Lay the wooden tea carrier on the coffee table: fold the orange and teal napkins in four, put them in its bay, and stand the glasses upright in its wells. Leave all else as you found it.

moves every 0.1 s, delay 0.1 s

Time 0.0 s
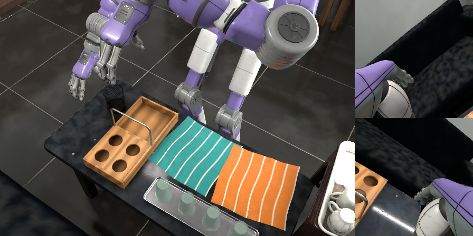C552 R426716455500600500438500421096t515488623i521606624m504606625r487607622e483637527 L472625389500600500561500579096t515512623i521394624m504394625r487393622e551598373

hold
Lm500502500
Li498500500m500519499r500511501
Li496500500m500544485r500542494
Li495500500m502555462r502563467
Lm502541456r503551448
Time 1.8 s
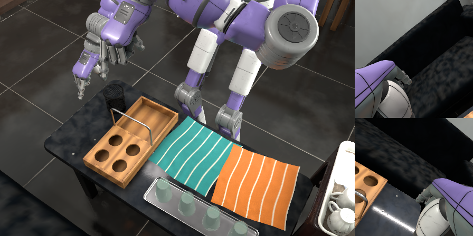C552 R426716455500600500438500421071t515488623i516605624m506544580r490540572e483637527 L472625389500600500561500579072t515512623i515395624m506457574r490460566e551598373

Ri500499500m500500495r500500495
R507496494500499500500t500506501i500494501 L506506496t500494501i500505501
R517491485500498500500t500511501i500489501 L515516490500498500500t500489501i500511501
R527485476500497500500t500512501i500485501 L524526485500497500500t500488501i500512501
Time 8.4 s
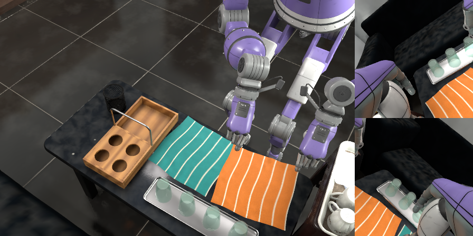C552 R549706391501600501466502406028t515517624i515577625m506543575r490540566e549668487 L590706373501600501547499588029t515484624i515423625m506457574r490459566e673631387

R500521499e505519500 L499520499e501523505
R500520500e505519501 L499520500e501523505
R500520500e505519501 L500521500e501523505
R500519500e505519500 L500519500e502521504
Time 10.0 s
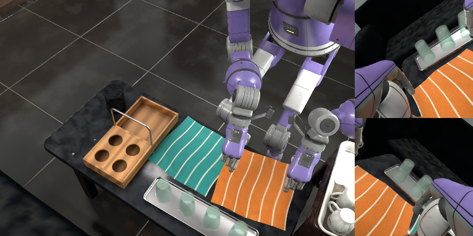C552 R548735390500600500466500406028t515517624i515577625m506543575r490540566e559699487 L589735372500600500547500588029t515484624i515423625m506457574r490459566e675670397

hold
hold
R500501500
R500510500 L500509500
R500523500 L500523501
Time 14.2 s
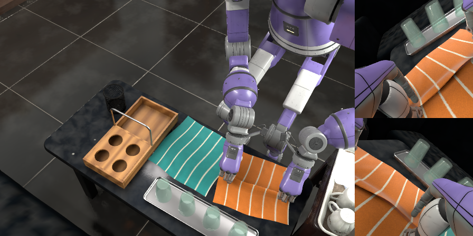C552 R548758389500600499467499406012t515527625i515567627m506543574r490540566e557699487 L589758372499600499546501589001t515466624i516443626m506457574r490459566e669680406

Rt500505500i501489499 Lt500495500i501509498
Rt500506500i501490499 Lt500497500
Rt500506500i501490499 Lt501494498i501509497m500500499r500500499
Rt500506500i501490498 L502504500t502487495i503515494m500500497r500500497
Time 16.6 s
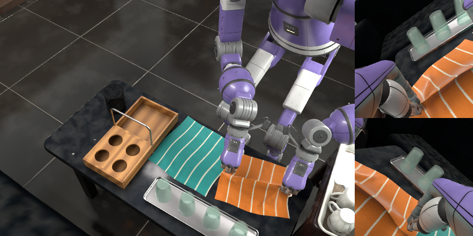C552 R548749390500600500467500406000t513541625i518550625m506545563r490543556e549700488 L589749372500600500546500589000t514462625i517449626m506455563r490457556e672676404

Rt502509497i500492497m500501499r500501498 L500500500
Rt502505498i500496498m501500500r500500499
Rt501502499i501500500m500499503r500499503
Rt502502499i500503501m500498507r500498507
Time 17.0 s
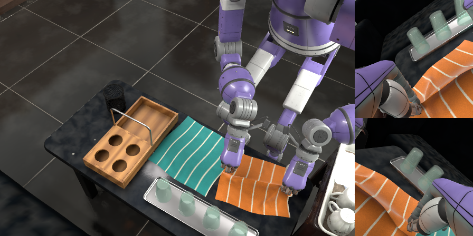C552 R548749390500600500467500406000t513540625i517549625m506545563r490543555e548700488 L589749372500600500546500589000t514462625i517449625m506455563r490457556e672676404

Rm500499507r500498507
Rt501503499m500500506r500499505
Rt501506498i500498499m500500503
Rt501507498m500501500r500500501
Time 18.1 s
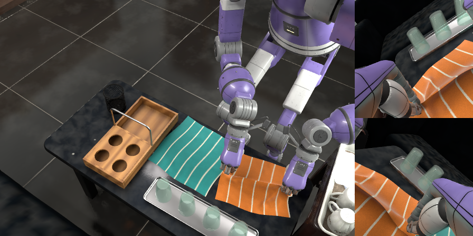C552 R548749390500600500467500406000t513538625i518549625m506544573r490541565e549700488 L589749372500600500546500589000t514462625i517449625m506455563r490457556e672676404

hold
hold
hold
hold
hold
hold
hold
hold
hold
Rt501503499
hold
hold
Rt501504499
Ri500502500
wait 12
Rt501503499
hold
hold
Rt501504498i500502500
Rm500500499
hold
Rt501506499i501500500m500500498r500500499
Rm500500497r500500497
R500501500t501504499i501502500m500500498r500500498 L500502500
R500502500t501495500i499510502m500500501r500499500e494500499 L500505500
R500503499t501484500i498521502m500500503r500500503e490500498 L500508500
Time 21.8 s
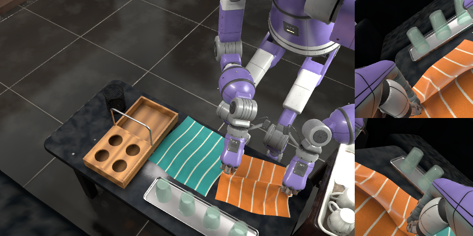C552 R548749390500600500467500406000t514539624i519549625m506544570r490541562e549700488 L589750372500600500546500589000t514462625i517449625m506455563r490457556e672676404

R500503499t500481500i498524502m500500504r500500503e490500498 L500508500
R500503500t500486500i497521500e491500498 L500507500
R500503500i498508498r500500501e491500499 L500506500
Rt501499500i499501499e491500499 L500505500
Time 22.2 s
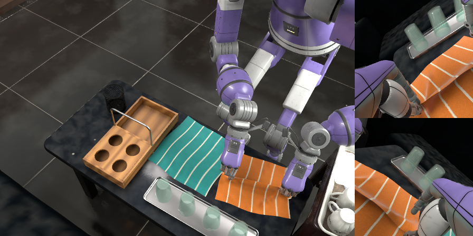C552 R548750390500600500467500406023t514521624i516575627m506544574r490540566e545700488 L589753372500600500546500589000t514462625i517449625m506455563r490457556e671677405

R500502500i500498499 L500505500
Ri500498500e493500498 L500504500
R500501500t500501500
hold
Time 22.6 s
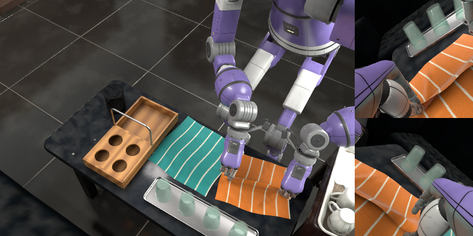C552 R548751390500600500467500406023t515520624i516573626m506544574r490540566e541700487 L589755372500600500546500589000t514462625i517450625m506455563r490457556e671678405

Rt500501500i500499499 L500500500
Rt500501500
hold
R500503500i499500500
R500511500
R499516500
R499515500
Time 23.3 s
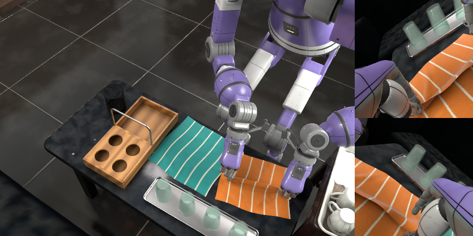C552 R548753390500600500467500406021t515522624i515572625m506544574r490540566e541700487 L589755372500600500546500589000t514462625i517450625m506455563r490457556e671678405

R500512500
R500508500
R500505500
R500505500
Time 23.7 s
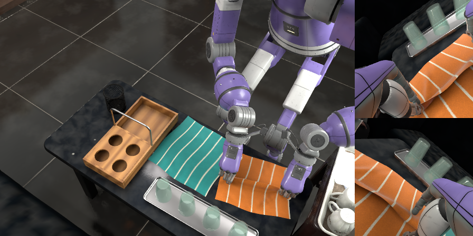C552 R548758390500600500467500406021t515522624i515572625m506544574r490540566e541700487 L589755372500600500546500589000t514462625i518450625m506455563r490457556e671678405

hold
Rt501502500
Rt501503500i501497500
Rt501508499i501493499m500500498r500500498
Rt501511498i501490498m500500497r500500497
Rt501509499m500500497
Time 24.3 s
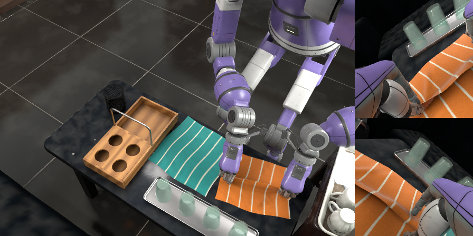C552 R548759390500600500467500406017t514523624i516567625m506544573r490540565e542700486 L589755372500600500546500589000t514462625i518450625m506455563r490457556e671678405

Rt501505500i500498500m500500497r500500497
Rt501501501i500501501m500500497r500500497
Rt501505499i500497499m500500497
Rt501512497i501490497m500500497r500501497
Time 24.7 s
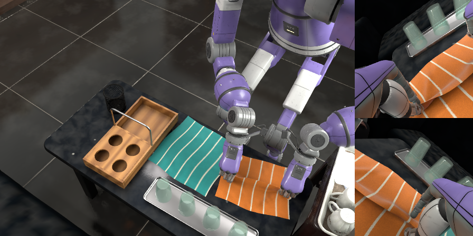C552 R548759390500600500467500406010t515529624i516563624m507544569r490540561e542700486 L589755372500600500546500589000t514462625i518450625m506455563r490457556e671678405

Rt501513497i501489497m500500497
Rt501510498m500500497r500501497
R500503501t501506499i501494499m500500497
Rt501507498i501494498m500501498r500501498
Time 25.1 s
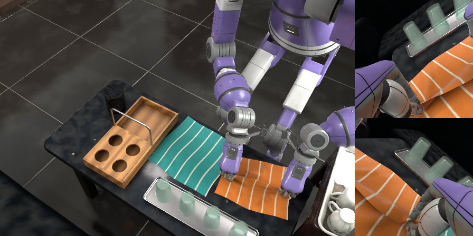C552 R548759390500600500467500406000t515537622i517556622m507544565r490542558e542700486 L589755372500600500546500589000t514462625i518450625m506455563r490457556e671678405

Ri501493498m500501498
Rt501507498i501493498r500501499
Rm500501499
R500504501i501493498
R500505501t501508498i501492498
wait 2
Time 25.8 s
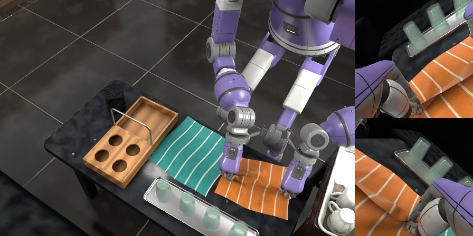C552 R548759390500600499467499406000t515539622i517553623m507545562r490543556e542700486 L589755372500600500546500589000t514462625i518450625m506455563r490457556e671678405

R500505502t501510497i501491497
hold
hold
hold
hold
R500505502
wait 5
R500496502 L500495500
R500487502 L500489500
R500482500t501510497i502490496 L500487500
R500481500 L500489500
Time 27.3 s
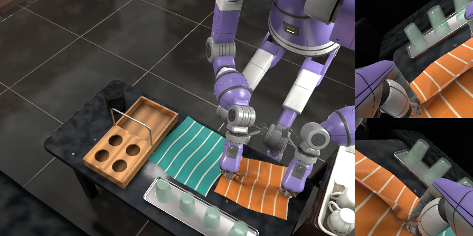C552 R548756390500600500467500406000t515539622i517553624m507545562r490543556e542700487 L589752372500600500546500589000t514462625i518450625m506455563r490457556e671677405

R500485500 L500491500
R500488500t501511496 L500493500
R500493500 L500496500
hold
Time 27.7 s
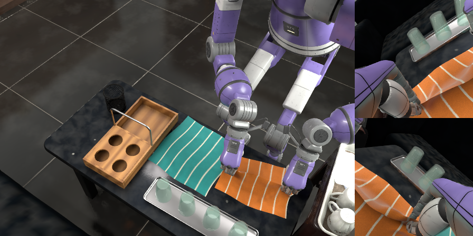C552 R548750390500600500467500406000t515539623i517554624m507545562r490543556e541700487 L589748372500600500546500589000t514462625i518450625m506455563r490457556e672676404

hold
hold
R499484500499500501500 L499485499499500500500
R498468499498500501500e487499499 L498469498498499501500
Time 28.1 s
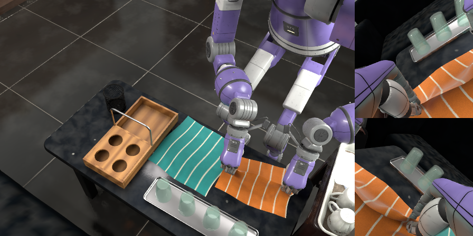C552 R548749390500600500467500406000t515539623i517554624m507545563r490543556e541700487 L589747373500600500546500589000t514462625i518450625m506455563r490457556e673676404

R498458500497499501500e480498497 L498460497497499501500
R497456498497499501500e485498495 L497459496496500501500
R493461494497501501500e489498490 L492462489496501502500
R488467488496503501500e482497483 L487468482497502502500
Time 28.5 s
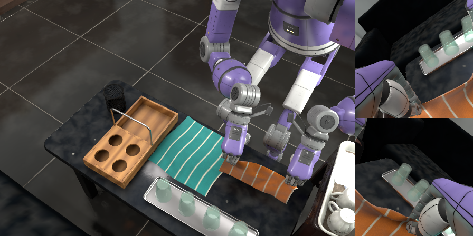C552 R547730389498600495467495406000t515539623i517554624m507545563r490543556e536699487 L588730371498600495546506589000t514462625i518450625m506455563r490457556e675672401

R483481482497504501500e483496480 L480482474498504501500
R480492477498505501500e491496479 L475492469498506501500
R479499476498506501500 L474499467497506502500
R481503478497506502500 L476502469496506503500t503481493
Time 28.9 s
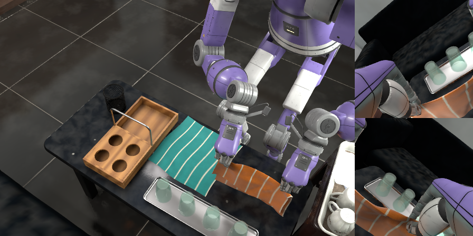C552 R539723381496600491461490408000t515539623i517554624m507545563r490543556e530698479 L579723359496600491551510585000t513463625i518450625m506455563r490457556e670672393

R491512492496503502500 L487512485496504503500e492506498
R501521507495500502500 L500522503496500503500e502507512
R508526517494499502500 L509527516495498503500
R512524520494498503500 L512525521495498503500
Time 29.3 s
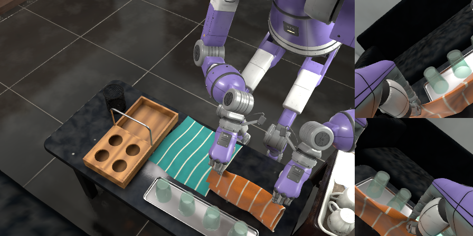C552 R536730379493599486458484411000t515539623i517554624m507545563r490543556e530698479 L574730355491599486554517583000t513463625i518451625m506455563r490457556e666675392

R514522522494498503500 L514522522494498504500
R515521523493498503500 L515521523494498504500
R514520524492499503500e516500535 L515520524493498504500
R514519524491499504500 L515519524492499505500
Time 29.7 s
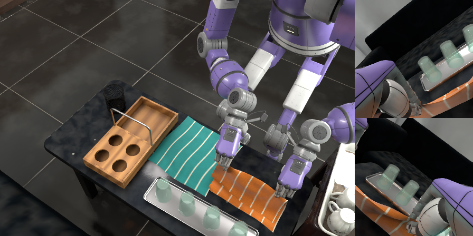C552 R542739388489596476462473412000t515539623i517554624m507545563r490543556e534699493 L581739364487596477550526582000t513463625i518451625m506455563r490457556e671678406

R514519525491500504500 L515519525491500505500e508501538
R514518525492500503500 L515519524492500505500
R514518523492500503500 L514518522492500504500
R513518520492500503500 L513517520492500504500
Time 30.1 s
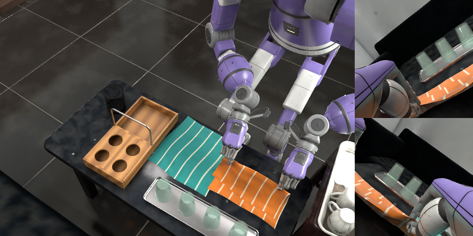C552 R548747398484592464464461415000t515540623i517554624m507545563r490543556e542698506 L587747374479592466547539579000t513463625i518451625m506455563r490457556e674679422

R512517519493500503500e512496514 L511516519493500504500
R511516518493500503500e506497510 L511516518494500504500
R510514516494500503500 L509514516494500503500
R508511512495500502500 L507511512495500503500
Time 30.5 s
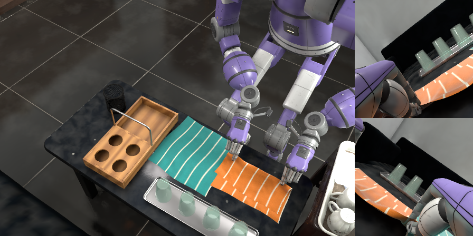C552 R553754406481587454466450420000t515540623i517554624m507545563r490543556e548696513 L592753381474587458545550574000t513463625i518451625m506455563r490457556e674679433

R504506507497500501500 L504507507
hold
L500500500
hold
hold
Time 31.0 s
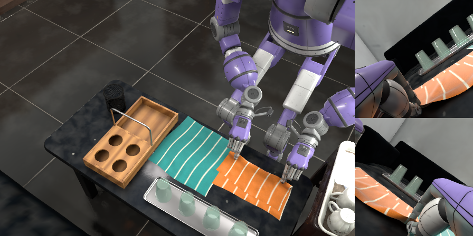C552 R554756408479585451467447422000t515540623i517554624m507545563r490543556e547695514 L593756384473585455544553573000t513463625i518451625m506455563r490457556e674680434

hold
hold
R499501500
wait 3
Rt501508498i501492497m500500501 Lt503483494i502514494m500500501r500500501
Rt501500500i500500499m500498503r500499504 Lt503494497i500501498m500501505r500502504
Rt500490501i498510501m500499506r500499505 Lt502506499i498487500m500499507r500502508
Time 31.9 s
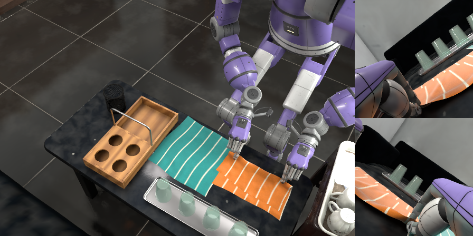C552 R554756408479585452467447422000t515540623i517554624m507545563r490543556e547695514 L593756384473585455544553573000t513463625i517451625m506455563r490457556e674680434

Rt500487502i498513502m500499506r500497507 Lt502511500i497479502m500501509r500500507
Rt499488502i498512502m499500505r500498507 Lt502513500i498482500r500500506
Rt500494501r500499505 Lt500507500i499491500m500501504r500501503
Ri500502500m500500502 Lt500502500i500499499
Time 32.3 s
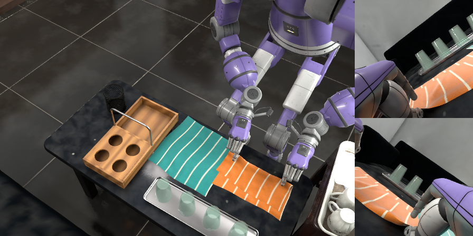C552 R554756408479585452467447422011t515528624i515565626m507544569r490540564e547695514 L593756384473585455544553573012t515472624i515433626m506456573r490458564e674680434

Rm500500502
Rm500500502
Rm500500502
Rm500500502
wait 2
R504486503505500498500t500495500i500505500 L503486503504500497500t500507500i500494500
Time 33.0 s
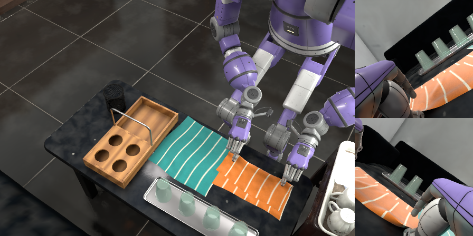C552 R554756408479585452467447422014t515527625i515568626m506544574r490540566e547695514 L593756384473585455544553573015t515474624i515432625m506456574r490460566e674680434

R508472504511500496500t500489500i500510500 L505472504509501494500t500515500i500489500
R508467498515496495500t500487500i500513500e506497507 L503467499511504493500i500488500e522478490
R506472490517491495500t500490500e485505490 L499470491511506493500t500508500
R506474485518487495500e473510475 L496468486511508492500
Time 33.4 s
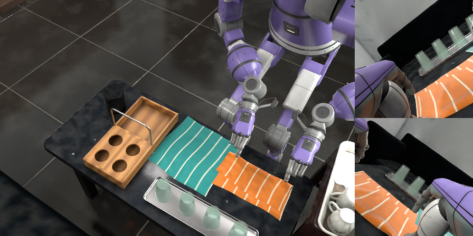C552 R557745409486593466467463413030t515516625i515579626m506544574r490540566e551694518 L595745384479592467550540577033t515487624i515421625m506456574r490460566e680674434

R510479482518483496500 L494463482512510491500
R511483480516477497500 L493459477513511490500
R509492482511473499500 L492464472512512490500
R506498485506470501500 L490468466510513491500
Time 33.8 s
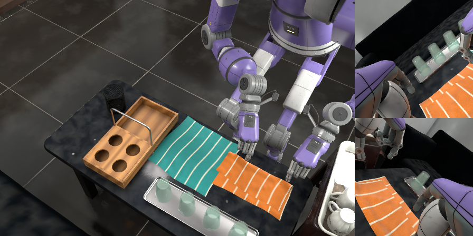C552 R561737402497599486492486401035t515512625i515581626m506544574r490540566e539698504 L592729376488598485565519573035t515488624i515419625m506456574r490460566e685662408

R505503487504469501500 L490474461507513493500
R506504486504469501500 L491480460505512495500
R506505486504470501500 L492484465504510496500
R506506485504470501500 L493487472504508497500
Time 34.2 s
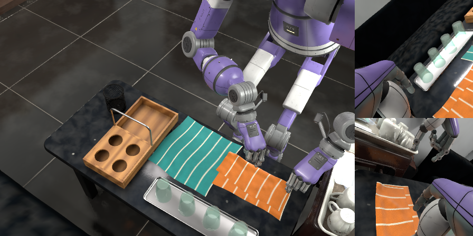C552 R564738396500600492536493407035t515512625i515581626m506544574r490540566e521696489 L588719361497600496579505561035t515488624i515419625m506456574r490460566e681647383

R505506485504470501500 L494489479503506498500
R505506485504472501500 L496493485502504499500
R505505487503476501500 L499497493501502499500
R504504489502480501500 L500499498
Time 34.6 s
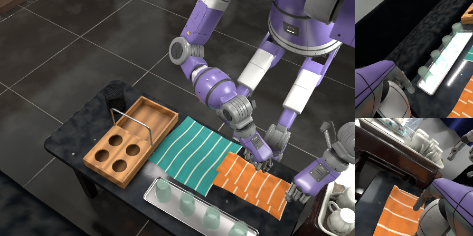C552 R567740390500600497572498430035t515512625i515581626m506544574r490540566e510690472 L586715353500600500584501554035t515488624i515419625m506456574r490460566e677643378

R503503492502485500500
R501502494502490500500
R501501497501495500500e498494490
hold
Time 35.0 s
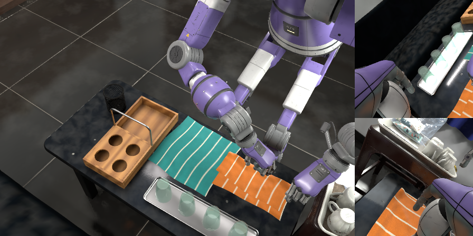C552 R568741387499600500584500446035t515512625i515581626m506544574r490540566e509686461 L586715353500600500584500554035t515488624i515419625m506456574r490460566e677643378

hold
hold
R496503499
R488511494
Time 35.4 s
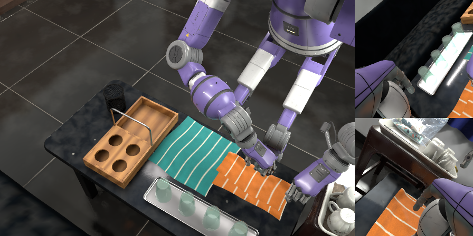C552 R568741387500600500584500446035t515512625i515581626m506544574r490540566e508685460 L586715353500600500584500554035t515488624i515419625m506456574r490460566e677643378

R481519490
R480523489
R483524491
R490522494
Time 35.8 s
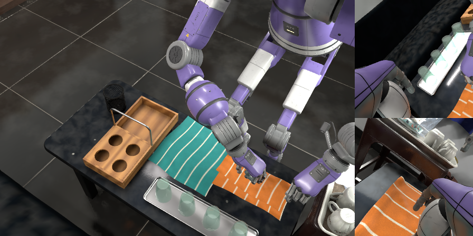C552 R561750384500600500584500446035t515512625i515581626m506544574r490540566e508684459 L586715353500600500584500554035t515488624i515419625m506456574r490460566e677643378

R496518498
R499514500
R500510500
R500506500
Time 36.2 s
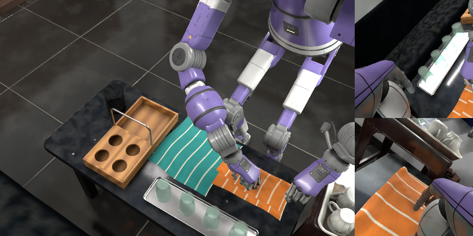C552 R559757383500600500584500446035t515512625i515581626m506544574r490540566e511685458 L586715353500600500584500554035t515488624i515419625m506456574r490460566e677643378

R500503500
R500501500
R500501500
hold
hold
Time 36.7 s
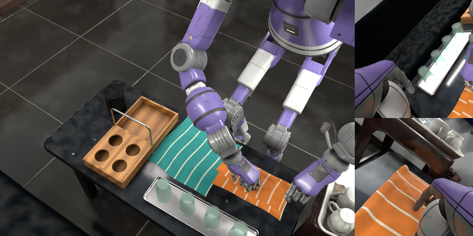C552 R559758383500600500584500446035t515512625i515581626m506544574r490540566e512686458 L586715353500600500584500554035t515488624i515419625m506456574r490460566e677643378

R500500499
R498501495
R497501491
R497501490
R497501490
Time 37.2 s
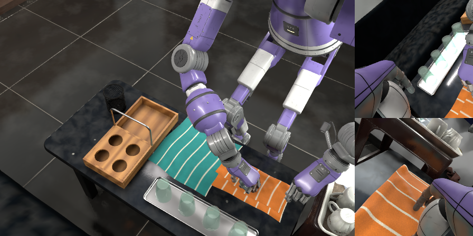C552 R558758380500600500584500446035t515512625i515581626m506544574r490540566e512685456 L586715353500600500584500554035t515488624i515419625m506456574r490460566e677643378

R497501491
R497501491t499501499
R497501492
R498501494
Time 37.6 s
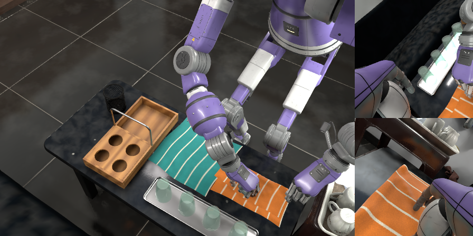C552 R557758376500600500584500446035t515512624i515581626m506544574r490540566e514684453 L586715353500600500584500554035t515488624i515419625m506456574r490460566e677643378

R499501497i499500500
hold
Rt500499501
hold
R499496500t500504501i500496500 L499504500500499500500t500495500i500504500
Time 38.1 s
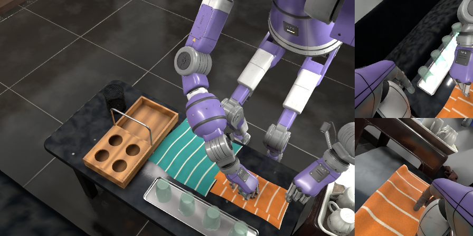C552 R557758375500600500584500446035t515513624i515581626m506544574r490540566e515684451 L586715353500600500584500554035t515488624i515419625m506456574r490460566e677643378

R498482501t500510500i500490500 L496516500500496500500t500490500i500510500
R496472501500503500500t500511500i500488500 L493529501500492500500t500487500i500512500
R494477501500513500500t500511500i500487500 L490537501500489500500t500489500i500512500
R493488502500522500500t500510500i501488500 L490541501500488500500t500490500i500511500
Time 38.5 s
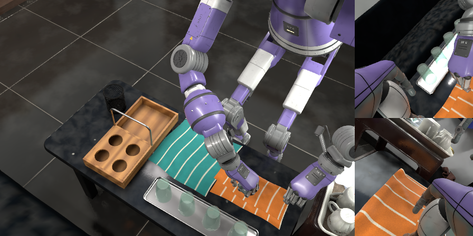C552 R556752375499600499583500445023t515521625i515573626m506544574r490540566e511683453 L585722353500600500581500559023t515479625i515428625m506456574r490460566e675652380

R493496503500527500500t500509500i501493500 L490541502500488500500t500499500i500502500e482543518
R493498502500529500500t500505500i501496500 L491537502499488500500t500501500i500501500e482536518
R493499502500530500500t500501499i500496499 L492532501499490500500t500496500i500503500
R493499502500529500500t500501500i500499500 L494525501500492500500t500495499i500505499
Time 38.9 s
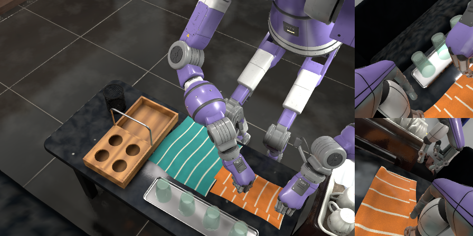C552 R553749376499600500557500418007t515531625i516562626m506544574r490540566e510687462 L580739353500600500569500572013t515473625i515435625m506456574r490460566e668670388

R492500503500530500500t500501500 L495520501500494500500t500499500i500501500
R491500503500530500500 L497513500499496500500t500499500i500501500
R491500503500529500500 L498507500t501493499i501506499m500500499r500500499
R492500503500529500500 Lt500497500i500501500m500500501r500500501
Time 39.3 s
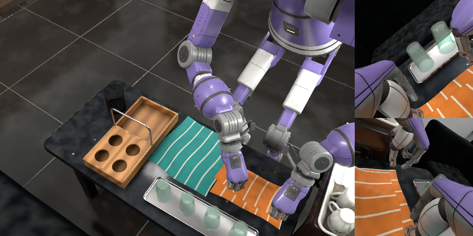C552 R549748377500600500517500401005t515532625i516561626m506544574r490540566e518693471 L578747353500600500562500578008t515470624i515438625m506456574r490460566e663677393

R492500503500528501500 Lt500499500m500500501r500500501
R492500503500528501500 Lm500500501
R493500502500524501500
R495500502500519501500e518503500
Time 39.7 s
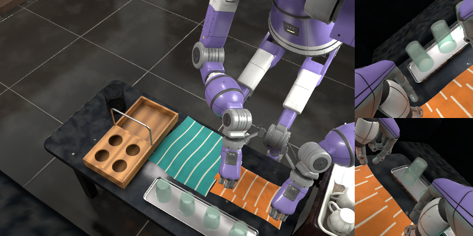C552 R545748379500600500475500403005t515532625i516561626m506544574r490540566e531698475 L578748353500600500562500579004t515467624i516439625m506456575r490460566e663678393

R497501502501514500500
R498501501501509500500
hold
hold
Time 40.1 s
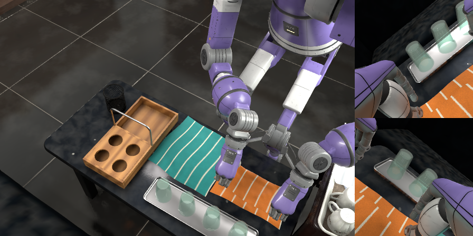C552 R543748379500600500454501411005t515532625i516561626m506544574r490540566e537698475 L578748353500600499562500579005t515467624i516439625m506456575r490460566e663678393

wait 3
R501500500
hold
hold
R500500500500501500500
R500507500 L500507500
